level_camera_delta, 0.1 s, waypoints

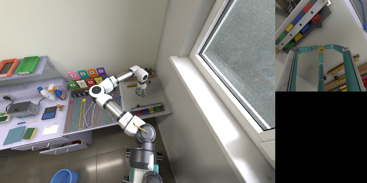R 42 899 553, 2 100 -3, -53 3 85, 22, tips 0 -17 199, 15 9 199, -16 9 199. Base. Head -84 56. Camera 996, 0 83 55, 100 0 0

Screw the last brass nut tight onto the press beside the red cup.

R458500427494431504485t500508498i490494497m509495497 B500500500 E505500
